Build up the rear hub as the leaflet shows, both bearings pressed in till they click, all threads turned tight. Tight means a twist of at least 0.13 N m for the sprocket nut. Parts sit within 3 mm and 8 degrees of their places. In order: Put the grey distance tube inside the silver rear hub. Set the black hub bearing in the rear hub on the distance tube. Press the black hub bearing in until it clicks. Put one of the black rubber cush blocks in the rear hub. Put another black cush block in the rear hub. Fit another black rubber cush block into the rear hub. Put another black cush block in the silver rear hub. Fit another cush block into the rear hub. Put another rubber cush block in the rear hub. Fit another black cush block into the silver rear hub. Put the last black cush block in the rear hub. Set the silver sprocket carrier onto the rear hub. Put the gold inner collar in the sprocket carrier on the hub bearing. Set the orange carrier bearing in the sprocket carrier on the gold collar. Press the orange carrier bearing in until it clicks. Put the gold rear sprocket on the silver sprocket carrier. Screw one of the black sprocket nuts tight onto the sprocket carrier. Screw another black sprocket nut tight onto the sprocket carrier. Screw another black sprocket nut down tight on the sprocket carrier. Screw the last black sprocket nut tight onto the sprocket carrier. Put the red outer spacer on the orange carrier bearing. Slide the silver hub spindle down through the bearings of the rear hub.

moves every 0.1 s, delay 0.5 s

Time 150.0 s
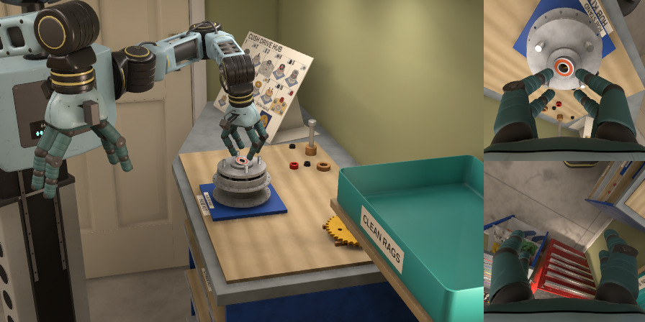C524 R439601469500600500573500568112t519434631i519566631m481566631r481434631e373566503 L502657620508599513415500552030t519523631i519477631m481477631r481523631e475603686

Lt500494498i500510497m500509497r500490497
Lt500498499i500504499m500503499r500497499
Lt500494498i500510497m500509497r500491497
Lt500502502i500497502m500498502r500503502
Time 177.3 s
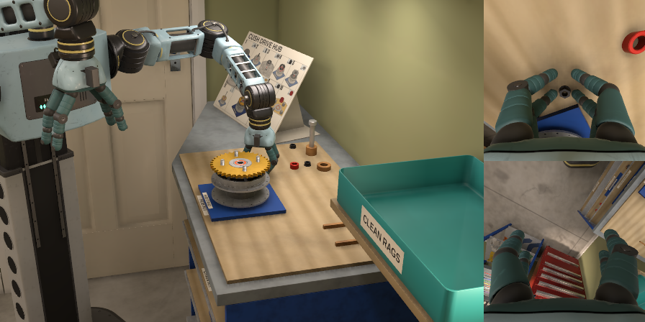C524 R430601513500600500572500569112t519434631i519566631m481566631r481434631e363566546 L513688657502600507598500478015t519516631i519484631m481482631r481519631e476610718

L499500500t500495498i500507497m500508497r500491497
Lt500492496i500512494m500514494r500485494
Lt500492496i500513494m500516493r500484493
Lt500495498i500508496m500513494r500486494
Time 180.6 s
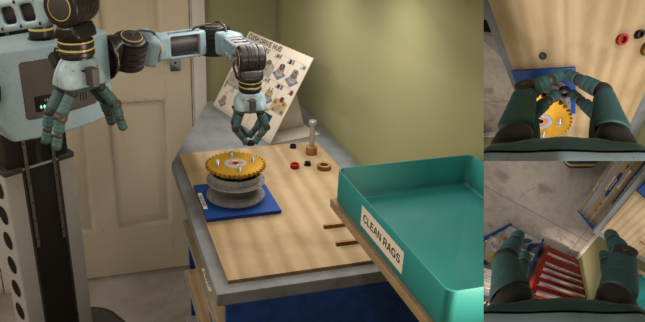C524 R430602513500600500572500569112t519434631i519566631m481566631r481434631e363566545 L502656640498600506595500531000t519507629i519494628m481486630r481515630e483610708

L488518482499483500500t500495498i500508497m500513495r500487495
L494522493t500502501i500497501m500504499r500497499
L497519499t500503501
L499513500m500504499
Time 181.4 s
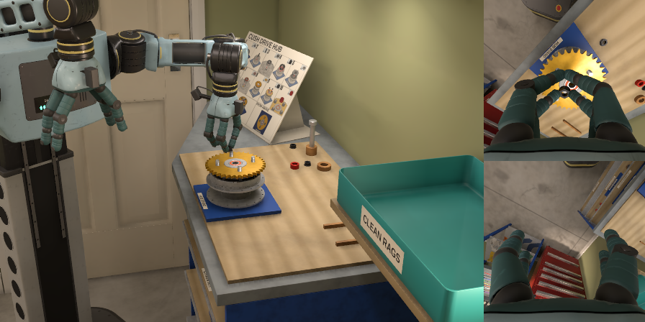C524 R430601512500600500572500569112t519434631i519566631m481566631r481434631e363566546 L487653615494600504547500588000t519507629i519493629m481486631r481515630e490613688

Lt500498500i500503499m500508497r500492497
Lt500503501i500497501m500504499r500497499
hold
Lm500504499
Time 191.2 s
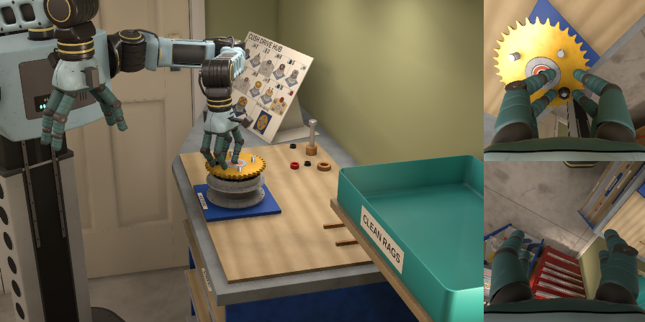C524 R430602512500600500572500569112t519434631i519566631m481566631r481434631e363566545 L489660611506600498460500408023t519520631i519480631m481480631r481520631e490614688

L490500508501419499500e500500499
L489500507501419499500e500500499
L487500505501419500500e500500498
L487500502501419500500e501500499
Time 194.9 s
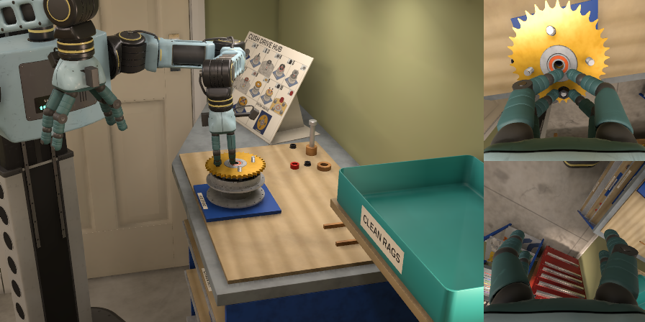C524 R430601512500600500572500569112t519434631i519566631m481566631r481434631e364567546 L489660612506600500484501401001t519510629i519492629m481485631r481514631e490615688

L488500499499580500500t500501500i500499500m500508497r500492497e500500498
L487500501499580500500t500495498i500506497m500514494r500486494e500501498
L488500504499580500500t500493497i500510495m500518492r500482492
L489500506500579500500m500517493
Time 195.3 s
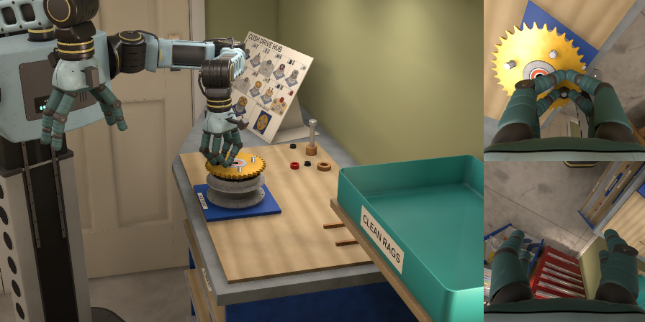C524 R430601513500600500572500569112t519434631i519566631m481566631r481434631e363566545 L487660609503600495410500455000t519509629i519494628m481485631r481514631e490615688

L490500508500578500500t500499500i500503499m500513495r500487495
L492499509500573500500t500504501i500495502m500505498r500494498
L495499509500564501500
L497499506500544501500t500503501r500494498
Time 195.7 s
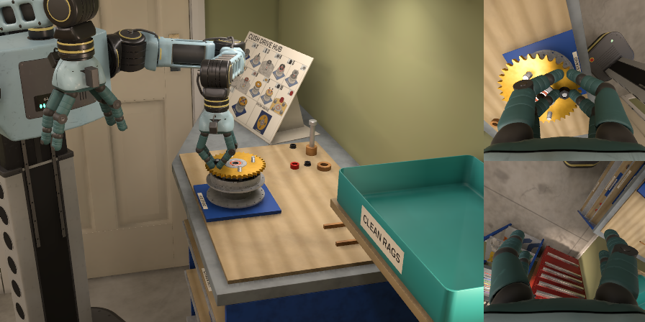C524 R430602512500600500572500569112t519434631i519566631m481566631r481434631e363566545 L484660608498600494404500528000t519508629i519494628m481486631r481515631e490615688

L498500504500525500500t500497500i500503499m500511496r500488496
L498500502500511500500t500493498i500510496m500517493r500482493
L499500501t500493497i500510495
L499499500
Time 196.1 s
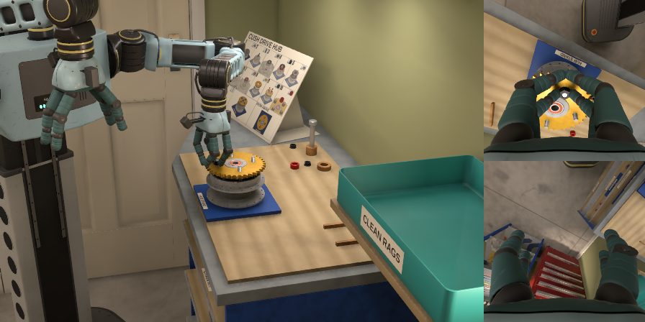C524 R430601512500600500572500569112t519434631i519566631m481566631r481434631e363566545 L481660611494600497455500589000t519509629i519493628m481486631r481515631e490615688

Lt500502501i500498501m500508497r500492497
Lt500504501i500495502m500505498r500495498
Li500495502r500494498
Lt500501500i500499500m500508497r500491497
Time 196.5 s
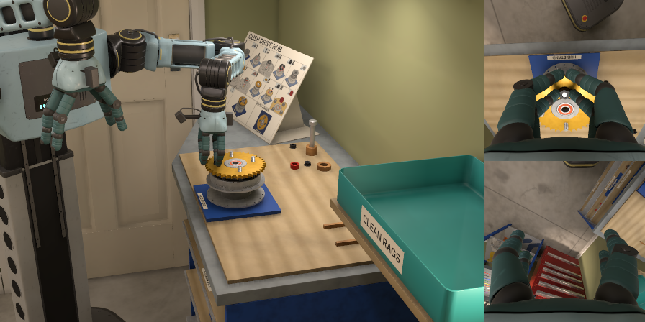C524 R430601512500600500572500569112t519434631i519566631m481566631r481434631e363566545 L480660612493600499483500598000t519508629i519495628m481486631r481514631e490615688

Lt500495498i500506497m500514494r500485494
Lt500493497i500510495m500517493r500482492
Li500509496
L499499500500496500500t500497499i500505498m500514494r500484494
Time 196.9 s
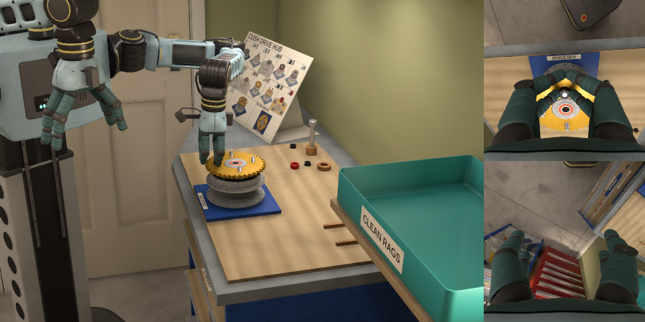C524 R430601512500600500572500569112t519434631i519566631m481566631r481434631e363566545 L480660612493600499483500599001t519510629i519493629m481486631r481515631e490615688

L499499499500490500500t500503501i500497501m500506497r500492497
L500499497500476500500t500510503i500488504m500497500r500502500e501496499
L502499494500460500500t500512503i500485504m500493500r500505500
L504499493500444499500m500493500r500506500
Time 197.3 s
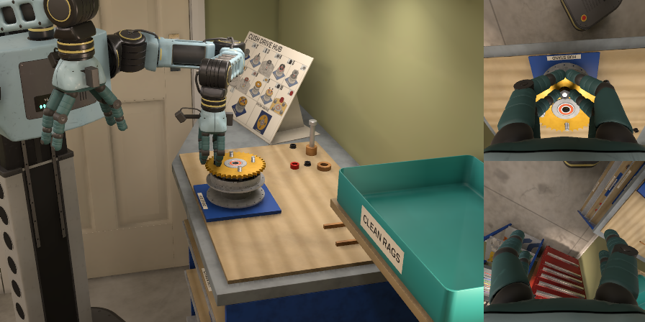C524 R430601512500600500572500569112t519434631i519566631m481566631r481434631e363566545 L480660612493600499483500599000t519508628i519495627m481487631r481515631e490615688

L505499492500433499500
L507499493500426500500i500497500m500498500r500502500
L508499495500423500500
L510500497500422500500r500499500
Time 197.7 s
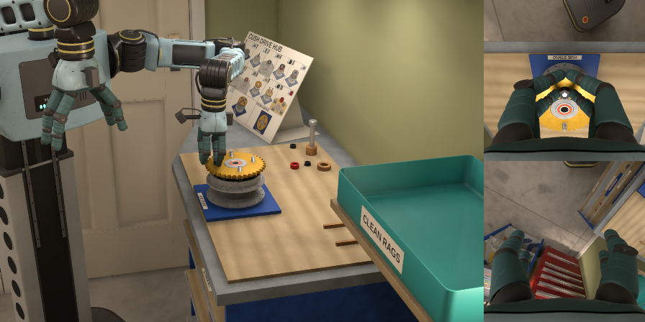C524 R430602512500600500572500569112t519434631i519566631m481566631r481434631e363566546 L480660611493600498469500595007t519513630i519490629m481485631r481516631e490614688

L511500499500421500500
L511500501500421499500
L510499504500421499500
L509499506500421499500
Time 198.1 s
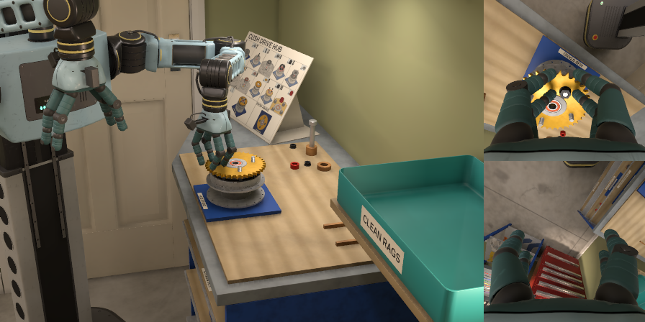C524 R430601512500600500572500569112t519434631i519566631m481566631r481434631e364567546 L483660609496600495415500553023t519520631i519480631m481479631r481521631e490614688

L507499508500421499500e500497501
L505499510500420500500
L504499511500421500500
L501499512500421500500
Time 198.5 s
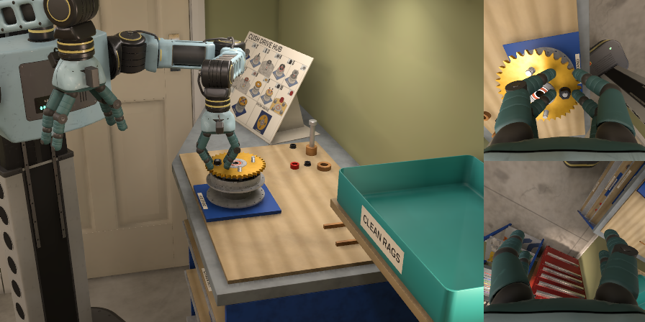C524 R430601512500600500572500569112t519434631i519566631m481566631r481434631e364567546 L486660608501600494404500472023t519520631i519480631m481479631r481520631e490615688

L499499512501421499500
L496500512501421499500
L494500511501421500500
L492500509501421500500
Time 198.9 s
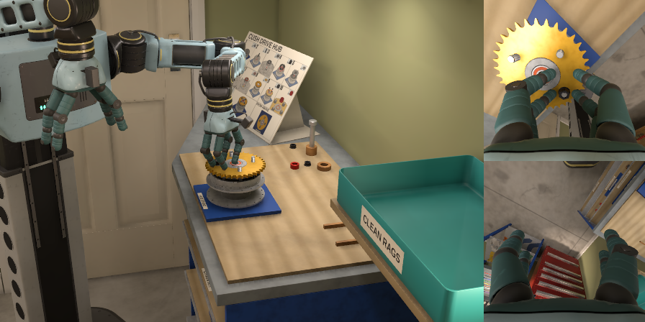C524 R430601512500600500572500569112t519434631i519566631m481566631r481434631e363566546 L489660611506600497458500409023t519520631i519480631m481479631r481520631e490614688

L490499508501420500500
L489499506501420500500e500500499
L487499504501421500500e500500499
L487499501501421499500e501498499
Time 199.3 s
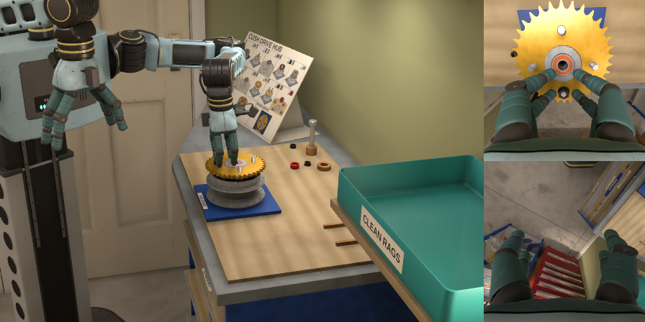C524 R430602512500600500572500569112t519434631i519566631m481566631r481434631e363566545 L489660615506600503540500408023t519520631i519480631m481479631r481520631e490615689

L487500499500421500500
L489500497500424500500
L490500496500430500500
L493500496500446500500
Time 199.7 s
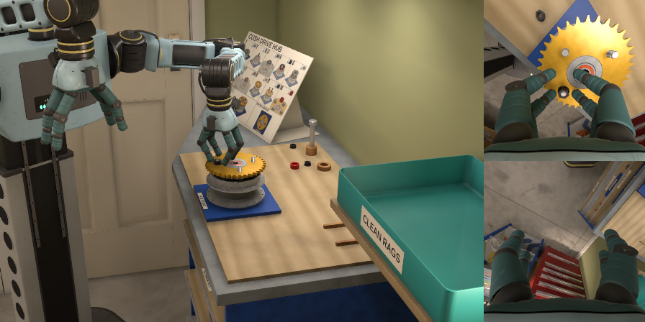C524 R430601512500600500572500569112t519434631i519566631m481566631r481434631e363566545 L486660617502600507595501470023t519520631i519480631m481479631r481520631e490615689

L495499497500466500500
hold
hold
hold
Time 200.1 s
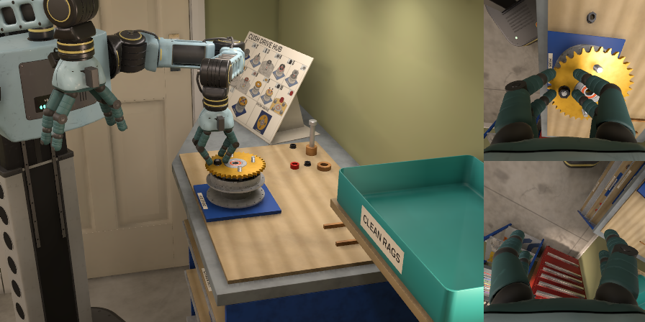C524 R430602512500600500572500569112t519434631i519566631m481566631r481434631e363566546 L483660617496600506587500550023t519520631i519480631m481479631r481520631e490615689

hold
hold
L499500501500501500500t500494500i500505500m500504500r500495500
L499500501500504500500
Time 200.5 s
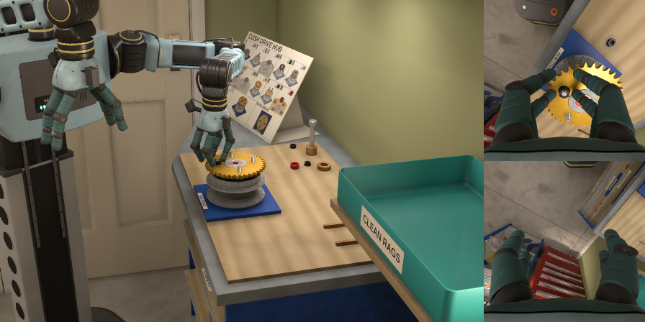C524 R430601512500600500572500569112t519434631i519566631m481566631r481434631e363566546 L481660616495600504562500579023t519520631i519480631m481479631r481520631e490615689

L500500502500513500500t500494500m500504500r500495500
L501500503500524500500t500494500i500505500m500504500r500495500
L504499504500540500500i500505500m500504500r500499500
L506499505500554500500i500505500m500504500
L508499504500565500500t500498499i500502499m500502499r500496498
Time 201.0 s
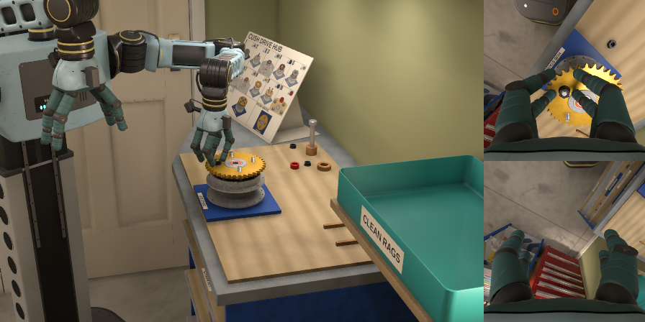C524 R430601512500600500572500569112t519434631i519566631m481566631r481434631e363566546 L481660616494600504562500578017t519516631i519483631m481482631r481517631e490615689

L509500503500571500500t500496497i500505497m500507497r500490496
L510500501500575500500t500492496i500510495m500513495r500484494
L510500500500577500500t500491496i500513494m500517493r500482493
L509499497500578499500i500510495e501495498
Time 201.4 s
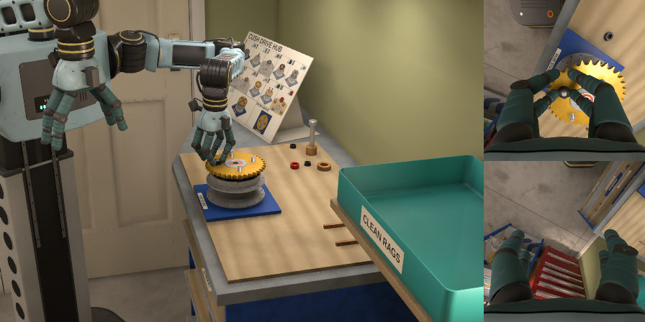C524 R430601513500600500572500569112t519434631i519566631m481566631r481434631e363566546 L482660616496600505581500559007t519511631i519488631m481484631r481516632e490615689

L508499496500578499500t500501500i500501500m500508497r500493497e501495499
L508499494499577500500t500503501i500497501m500505498r500496498
L506500492499577500500t500502501
L505500490499577500500
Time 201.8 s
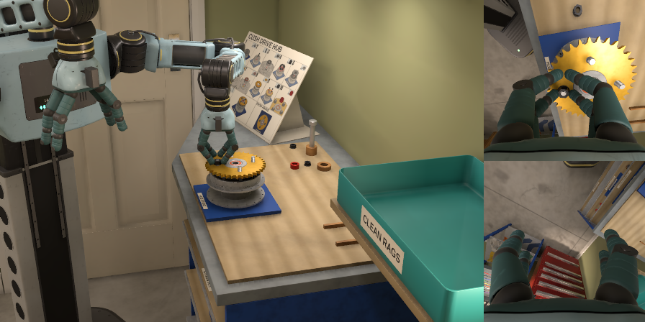C524 R430602512500600500572500569112t519434631i519566631m481566631r481434631e363566546 L486660617500600507599501488000t519506629i519493628m481484631r481514631e490616689

L503500489499578500500t500497499i500505498m500511496r500489496
L500499489499578500500t500493497i500511495m500517493r500483493
L498499489499578499500t500493497
L496499490499577499500t500497499i500505498m500513496r500487496
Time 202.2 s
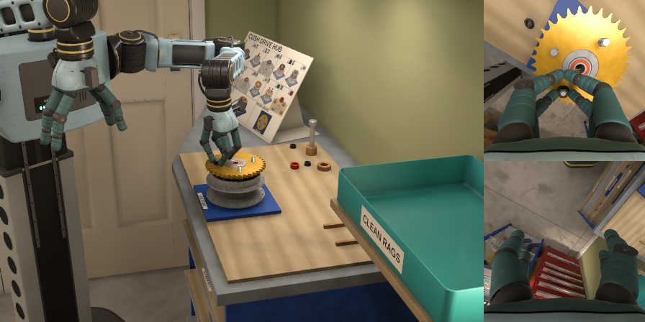C524 R430601512500600500572500569112t519434631i519566631m481566631r481434631e364567546 L488660615505600504558501418000t519507629i519492629m481483631r481514631e490614689

L494499491499577500500t500502501i500497501m500505499r500495499
L492499493499577500500t500503501i500496501e500499498
L490499494499578500500i500497501e500498498
L488500497499578500500t500499500i500501500m500507498r500492497e500498498
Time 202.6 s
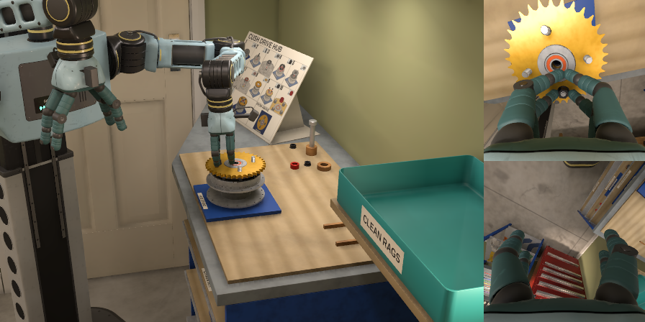C524 R430601512500600500572500569112t519434631i519566631m481566631r481434631e364567546 L489660612506600499479501402000t519506629i519494628m481484631r481514631e490615688

L488500499499578500500t500494498i500508497m500513495r500486494e500499499
L488500501499578501500t500492496i500512495m500516493r500482492e500500499
L489499503499578501500i500510495e500500498
L489499506500577501500t500501500i500501500m500506498r500492497e500500499
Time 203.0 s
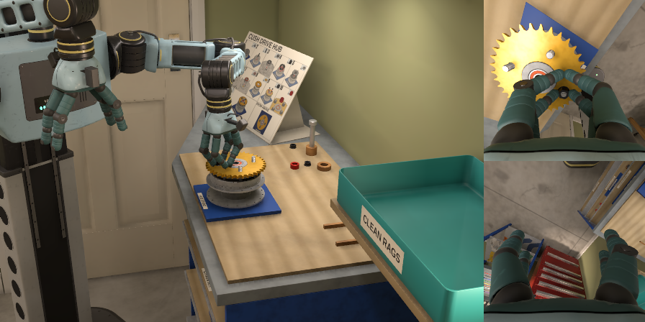C524 R430601513500600500572500569112t519434631i519566631m481566631r481434631e363566546 L487660609503600495414500449000t519508630i519491629m481484631r481514631e490615687

L490499507500576500500t500503501i500497501m500503499r500495498e500500499
L492499508500571500500i500496501e500500499
L494500508499562500500i500497501r500494498e500499500
L496500506500544500500t500496499i500505498m500510497r500488496
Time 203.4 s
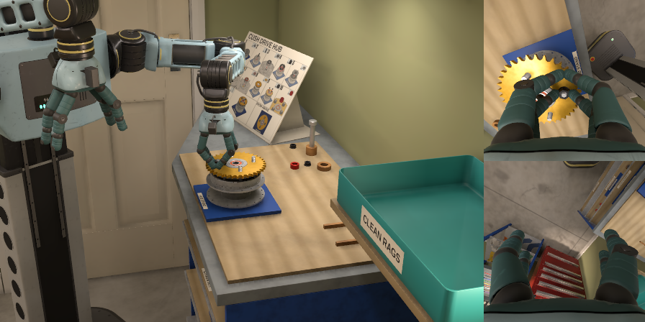C524 R430601513500600500572500569112t519434631i519566631m481566631r481434631e363566545 L484660609498600494405500530000t519505629i519494628m481485631r481514631e490614688

Lt500492497i500511495m500515494r500482493
Li500511495m500516494
Lt500497499i500505498m500511496r500486495
Lt500503501i500497501m500503499r500494498
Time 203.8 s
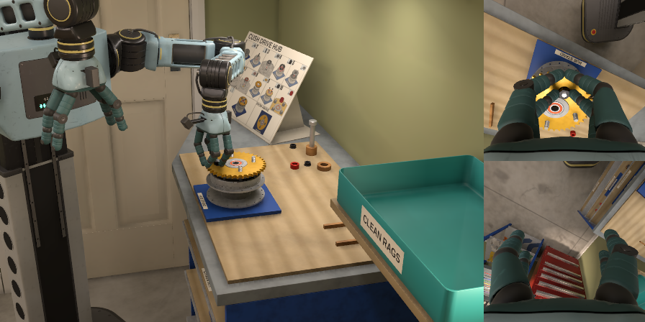C524 R430602512500600500572500569112t519434631i519566631m481566631r481434631e363566545 L481660611494600498462500592001t519508630i519491629m481485631r481515631e490614688

hold
L498499500500499500500i500497501r500494498
L499498499500493500500t500504501i500496501m500502499r500496499
L499498497500484500500t500509501i500492501m500498500r500501499
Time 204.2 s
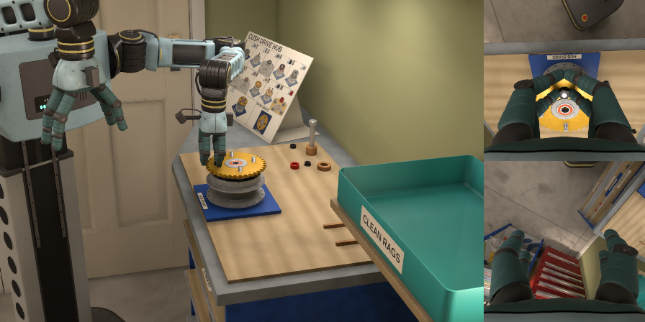C524 R430601513500600500572500569112t519434631i519566631m481566631r481434631e363566546 L481660612493600499482500598000t519505629i519493628m481486631r481514631e490614688

L501498495500467500500t500511501i500490501m500495500r500505499
L502498493500451500500i500492501
L505499492500436500500t500505500i500495501r500504500
L507499493500428500500t500502500r500502500
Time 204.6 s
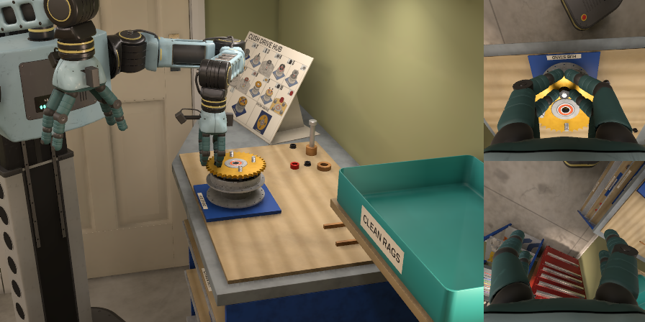C524 R430601513500600500572500569112t519434631i519566631m481566631r481434631e363566546 L480660612493600499482499598001t519508630i519491629m481485631r481515631e490614688

L509499494500423499500
L510499496500420499500
L511499498500419499500
L511499501500419499500e500499500
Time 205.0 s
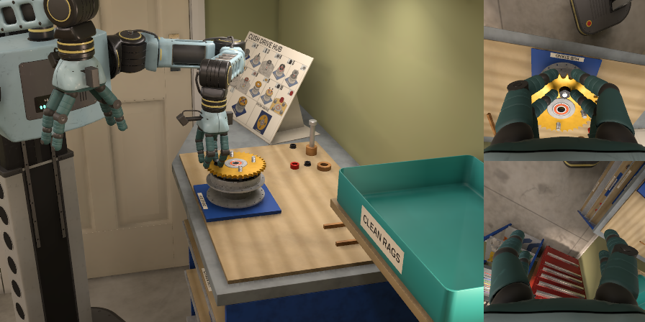C524 R430601512500600500572500569112t519434631i519566631m481566631r481434631e363566546 L481660610494600497448499586021t519519631i519482631m481481631r481519631e490614687

L510499503500419499500e500498501
L510500506500419499500e500498501
L508500508500419499500e500499501
L506500510500419499500e500500500
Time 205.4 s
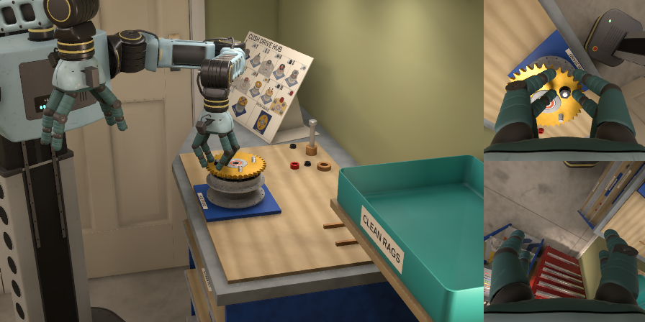C524 R430601512500600500572500569112t519434631i519566631m481566631r481434631e363566546 L484660608498600494402499521023t519520631i519480631m481480631r481520631e490615687

L504499511500419499500e500500501
L502499512500419499500e500500501
L499499512500419500500
L497499512500419500500
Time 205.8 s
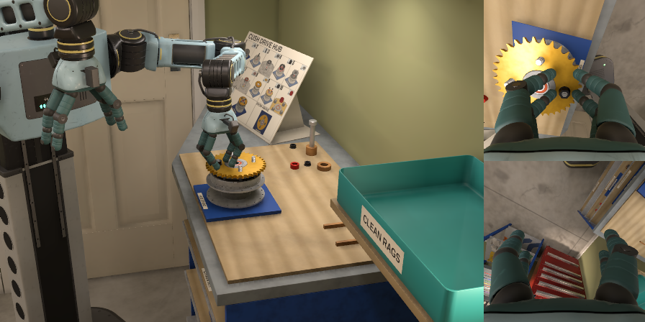C524 R430601512500600500572500569112t519434631i519566631m481566631r481434631e363566545 L488660609504600495421500439023t519520631i519480631m481480631r481520631e490614688

L494499511500419500500
L492499510501419500500
L490499508501419500500
L488500506501419500500
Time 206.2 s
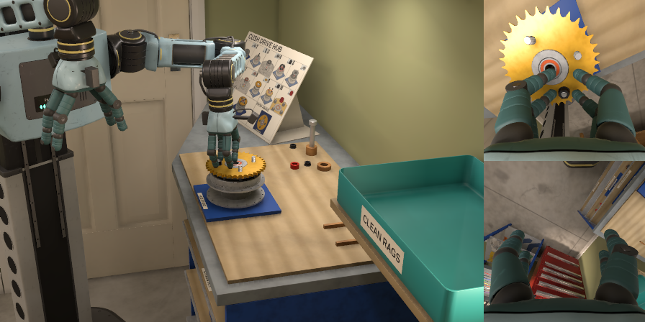C524 R430602512500600500572500569112t519434631i519566631m481566631r481434631e363566545 L490660613506600500496500400023t519520631i519480631m481480631r481520631e490614689

L487499504501419500500
L487499501501419500500e501498498
L487499499501419500500e501498498
L488500497501420500500
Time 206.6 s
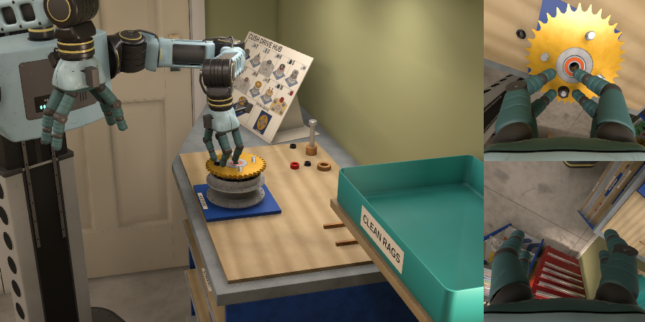C524 R430601512500600500572500569112t519434631i519566631m481566631r481434631e363566546 L488660616504600505573500432023t519520631i519480631m481480631r481520631e490615689

L490501495500425500500
L491501494500435500500
L494501496500454500500
hold
